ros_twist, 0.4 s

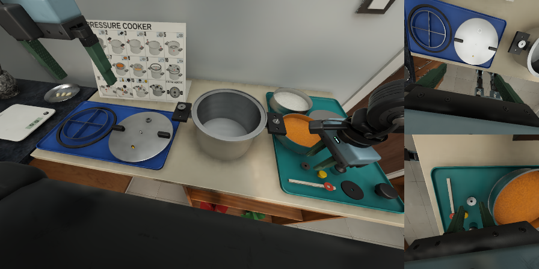R 411 -282 60, 1 1 -100, 98 21 1, 33. L 398 304 271, 0 0 -100, 0 -100 0, 110. Base. Camera 178 13 423, 59 11 -80, 18 -98 0

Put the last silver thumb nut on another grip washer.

right_twist: {linear: {x: -0.001, y: 0.004, z: -0.077}, angular: {x: -0.02, y: 0.00, z: 0.12}}
right_gripper: {position: 0.033}
left_twist: {linear: {x: 0.000, y: 0.000, z: 0.000}, angular: {x: 0.00, y: 0.00, z: 0.00}}
left_gripper: {position: 0.110}
cmd_vel: {linear: {x: 0.000, y: 0.000}, angular: {z: 0.000}}
